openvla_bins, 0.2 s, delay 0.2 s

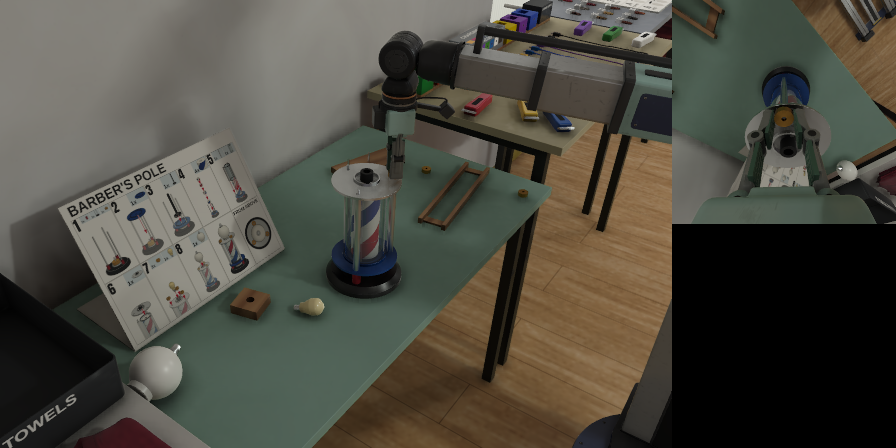R 116 -113 1286, 0 83 56, 10 56 -82, 25. Base. Camera 893, 0 -83 -56

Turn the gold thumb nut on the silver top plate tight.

128 128 128 128 128 128 133 128 128 128
